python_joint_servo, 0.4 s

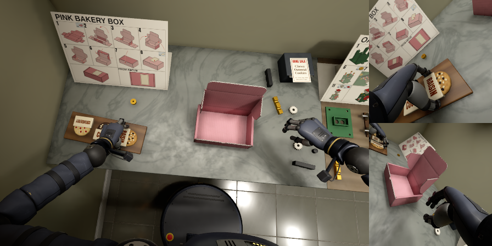R joints 22 72 -41 126 62 -34 5, 454 -210 170, 19 18 -97, 71 66 26, 22, tips 15 28 125, 24 65 125, 6 65 125, -10 40 66, -21 40 59. L joints 28 85 -73 110 20 -24 67, 408 415 26, 0 0 -100, -100 8 0, 75, tips 15 -5 124, 23 -97 127, 6 -94 125, -10 -40 60, -21 -40 54. Torso joints 844. Base. Camera 245 155 947, 26 1 -97, 10 -100 1
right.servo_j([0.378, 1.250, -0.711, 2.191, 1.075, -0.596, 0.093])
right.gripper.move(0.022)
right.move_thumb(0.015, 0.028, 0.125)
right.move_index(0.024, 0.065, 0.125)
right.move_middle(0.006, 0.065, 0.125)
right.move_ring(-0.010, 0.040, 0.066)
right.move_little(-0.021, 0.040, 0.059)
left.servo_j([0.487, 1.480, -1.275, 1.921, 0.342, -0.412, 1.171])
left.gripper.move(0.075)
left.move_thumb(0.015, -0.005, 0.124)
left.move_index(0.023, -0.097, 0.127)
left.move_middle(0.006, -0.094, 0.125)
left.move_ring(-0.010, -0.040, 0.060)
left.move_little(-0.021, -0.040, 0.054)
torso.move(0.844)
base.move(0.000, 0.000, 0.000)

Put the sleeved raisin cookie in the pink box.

right.servo_j([0.376, 1.253, -0.710, 2.192, 1.077, -0.592, 0.092])
right.gripper.move(0.021)
right.move_index(0.024, 0.065, 0.126)
left.servo_j([0.521, 1.540, -1.257, 2.000, 0.450, -0.451, 1.096])
left.gripper.move(0.060)
left.move_thumb(0.015, -0.016, 0.124)
left.move_index(0.023, -0.098, 0.126)
left.move_middle(0.006, -0.086, 0.125)
left.move_ring(-0.010, -0.042, 0.056)
left.move_little(-0.022, -0.042, 0.051)
